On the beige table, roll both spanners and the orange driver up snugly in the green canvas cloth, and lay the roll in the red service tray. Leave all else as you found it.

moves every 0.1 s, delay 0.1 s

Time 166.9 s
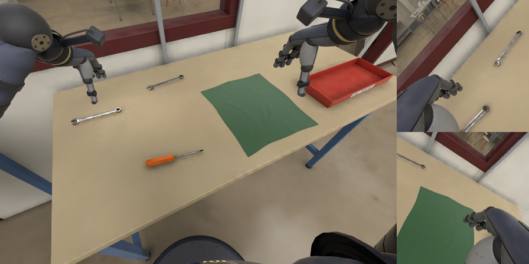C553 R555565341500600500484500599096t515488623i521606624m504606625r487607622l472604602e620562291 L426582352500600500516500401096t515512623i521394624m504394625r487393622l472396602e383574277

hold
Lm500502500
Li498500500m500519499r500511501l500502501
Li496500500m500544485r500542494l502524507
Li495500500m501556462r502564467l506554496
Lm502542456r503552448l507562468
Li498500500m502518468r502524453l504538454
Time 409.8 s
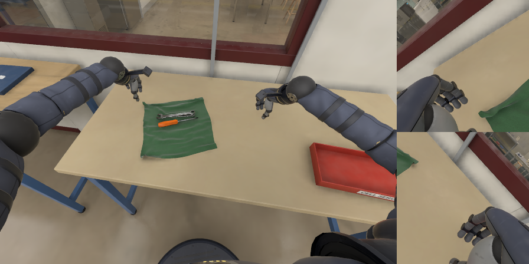C553 R560629374500600502485498599034t515522624i521571625m504572625r488572621l472574610e614588286 L433628398499600503508503400042t515482624i521425626m504425625r488425622l472423609e408569297

R451502525501497500500
R452502525500497500500
R452502526500497499500
R451502526 L501500500t500499500i500502500r500501500l500501500
R451502526501498500500e454496525 L507502500i500501500m500501500
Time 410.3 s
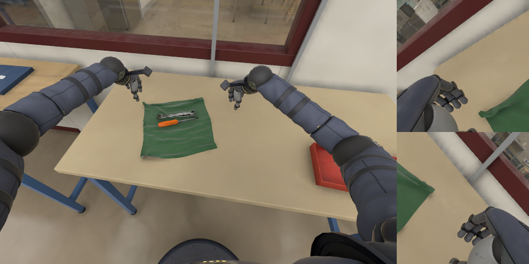C553 R534630388500600501480499598034t515522624i521571625m504572625r488572621l472574610e591594303 L433628398499600503508503400042t515482624i521425626m504425625r488425622l472423609e408569297

R452502526501497500500e454492523 L514504499r500502499l500502500
R453502526500497500500 L518506498499500500500t500495500i500503500m500502500
R454502525500498501500 L519506498t500497500i500502500m500503500r500502500l500502500
R460501521501498501500 L517505499499500499500t500497500i500503500m500501500l500502500
R470501516 L515505499t500492499i500506499m500503499
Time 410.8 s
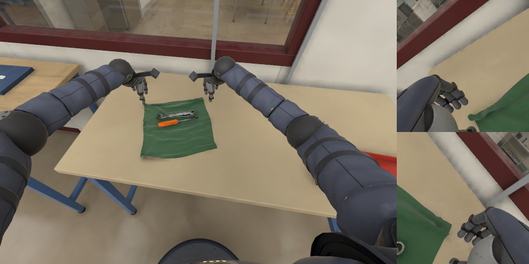C553 R508631402500600501476499597034t515522624i521571625m504572625r488572621l472574610e565589315 L440630398499600503508503400036t515478624i521428626m504427625r488427621l472425609e411570299

R484501509 L510502499t500500501i500500499m500501500
R495500503501500500500 Lt500502500i500499500
L500499500
R501500500 Lt500502500
hold
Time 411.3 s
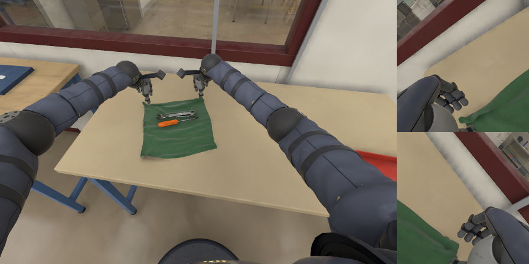C553 R500632406500600502475499597034t515522624i521571625m504572625r488572621l472574610e554586318 L444631398500600502508502400034t515478624i521429625m504429625r488428622l472426609e414571299

hold
R501500500
R502500501
hold
hold
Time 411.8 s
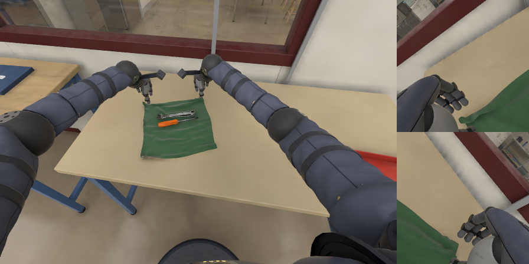C553 R501632407500600502475498597034t515522624i521571625m504572625r488572621l472574610e555587318 L444631398500600502508502400034t515478624i521429625m504429625r488428622l472426609e414571299

hold
R497507503499499500500 L499508504499501500500
R495516506499498500500 L499517507498502500500
R495522507499498500500 L500524508498503500500
R496522505499498500500 L499525507
R497518502 L499521503
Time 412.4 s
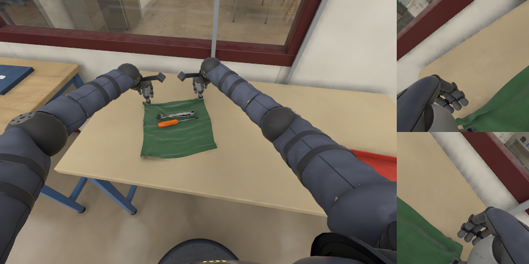C553 R499638409500600500473500596034t515522624i521571625m504572625r488572621l472574610e550586318 L444637400500600500505500400034t515478624i521429625m504429625r488428622l472426609e420574301

R499514500 L500515500500500501500
L500507499
R500502500
R500500500
R500500500 L500500500
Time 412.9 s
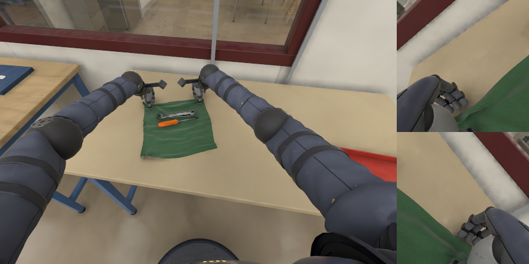C553 R498644409500600500472500596034t515522624i521571625m504572625r488572621l472574610e546586317 L444644401499600499505499400034t515478624i521429625m504429625r488428622l472426609e425577301

hold
hold
R500502500 L501502500
R500504500 L500503500
R500505499 L500504500
R500505499 L499504500i500499500
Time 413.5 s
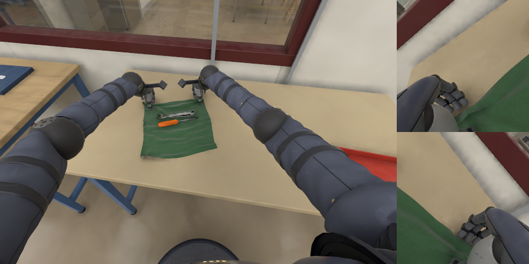C553 R498645410500600500472500596034t515522624i521571625m504572625r488572621l472574610e545586317 L444645401499600500504500400034t515478624i521429625m504429625r488428622l472426609e425577301

R500507500 L500506499
R500508500 L500507500
Ri500501500
Rt501504500i500496500m500497500r500496500l500497499 Lt500496500i500504500m500504500r500505500l500505500
R501508501i500495500m500496500l500496499 Lm500505500
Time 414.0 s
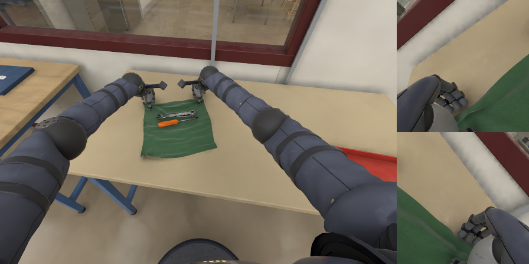C553 R498645410500600500471500596034t514522624i521571625m504572625r488572621l472574610e544586318 L444645402499600500504500400034t515478624i521429625m504429625r488428622l472426609e426578302

Rr500495500l500495500 L499508500t500495500i500505500m500505500r500506500l500505500
R501509501t501504500i500494499m500496500r500495500l500495500 L499508500t501495500i500505500m500505500r500506500l500505500
Rt501504500i500494499m500496500l500495500 Lt501494500i500505500m500505500r500506500l500505500
Ri500495500m500496500r500496500l500495500 Li500505500m500505500r500506500l500505500
R501509501t501504500m500496500r500495500l500495500 Lt501493500i500506500m500505500r500506500l500505500
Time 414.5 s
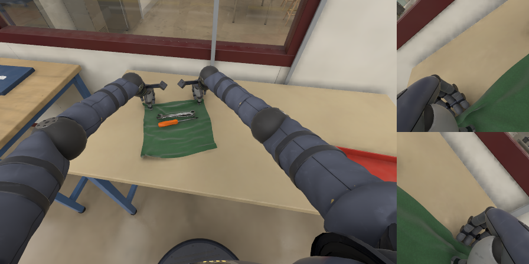C553 R498645410500600500471500596024t514525624i521563625m504565625r488564621l472566609e544586319 L444645402500600500504500400025t514476625i521435626m504437625r488438622l472435609e426578303

Rt501505500i500497500m500496500l500495500 Lt501493500i500506500m500505500r500506500l500505500
Ri500495500m500496500r500495500l500495500 L499507502t501492500i500506500m500505500r500506500l500505500
R501510502t501506500m500496500r500495500l500495500 L499508502t501490499i500506500m500505500r500506500l501505500
Rt501506500i500496500m500496500r500495500l500495500 Lt500489499i500506500m500505500r500506500l501505500
Rt501507500i500495500m500496500r500495500l500495500 Lt500489499i500506500m500505500r500506499l500505500
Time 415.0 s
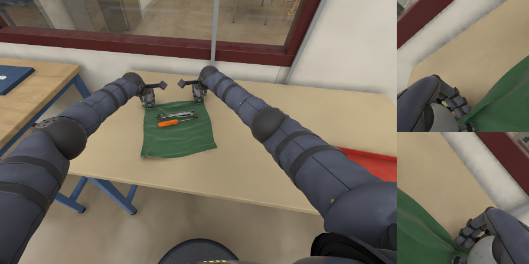C553 R498645410500600500471500596016t514528625i521558625m504559625r488557622l472558609e544586319 L444645402500600499504499400013t515472626i521444626m504444626r488447622l472442609e426578303

Rt501507499i500495500m500496500r500495500l500495500 Lt500490499i500506499m500506500r500506499l500505500
R501510502t500508499i500495500m500496500r500495500l501495500 Lt501490499i500507499m500506500l500505500
Rt500508499i500495499m500496500r500495500l501495500 L498508502500500500500t501489498m500506499l500505500
Ri500495499m500496500r500495500l500496500 L498508502t501488499i500504499m500504499
Rt501506500i500495499m500496500 Lt501490498i500501500m500502499
